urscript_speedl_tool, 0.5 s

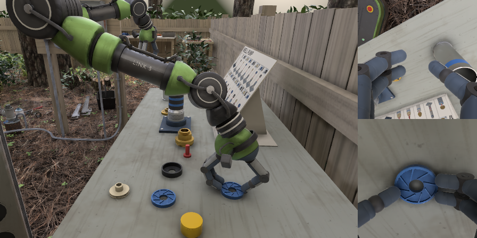R 124 358 467, 0 100 0, -93 0 36, 40, tips 0 -29 129, 12 28 130, -12 28 130. L -132 173 1129, 0 100 0, 57 0 82, 29, tips 0 24 145, 12 -23 147, -12 -23 146. Base. Camera 365, 0 37 93, 100 -1 0

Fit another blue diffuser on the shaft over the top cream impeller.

speedl(in_tool([-0.024, 0.008, -0.057, 0.00, 0.00, 0.00]), a=5) # right
rq_move(205) # right
set_thumb([0.000, 0.004, -0.002]) # right
set_index([0.000, -0.002, -0.001]) # right
set_middle([0.000, -0.004, -0.002]) # right
speedl(in_tool([0.000, 0.000, 0.000, 0.00, 0.00, 0.00]), a=5) # left
rq_move(196) # left
set_thumb([0.000, 0.000, 0.000]) # left
set_index([0.000, 0.000, 0.000]) # left
set_middle([0.000, 0.000, 0.000]) # left
set_base([0.000, 0.000, 0.000])
